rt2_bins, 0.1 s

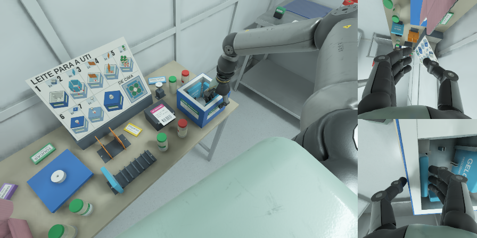R 495 -484 127, 3 2 -100, 98 20 4, 47, tips 0 -33 145, 23 32 147, 0 32 147, -23 32 147. L 442 460 411, 30 -64 -70, 91 42 0, 24, tips 0 21 145, 23 -20 146, 0 -20 146, -23 -20 146. Base. Camera 115 -38 787, 48 -30 -82, -53 -85 0

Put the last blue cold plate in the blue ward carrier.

0 128 128 136 128 128 128 159 128 128 128 128 128 128 128 128 128 128 128 128 128 128 128 128 128 128 206 128 128 128 128 128 128 128 128 128 128 128 128 128 128 128
